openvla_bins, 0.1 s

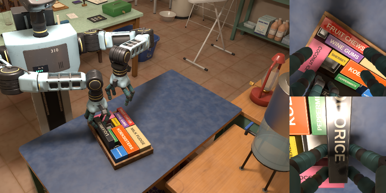R -206 113 1167, -3 80 60, -85 29 -44, 20, tips 19 -17 131, 19 19 131, -19 19 131, -19 -18 130. L -112 6 1191, -5 78 62, 90 31 -32, 68, tips 19 42 131, 19 -42 131, -19 -42 131, -19 42 131. Base. Camera 913, 5 -78 -62

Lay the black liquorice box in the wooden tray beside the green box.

128 130 129 130 128 129 12 128 128 128 128 128 128 128 128 128 128 128 128 128 128 128 128 128 128 155 128 128 128 128 128 128 128 128 128 128 128 128 128 128 128
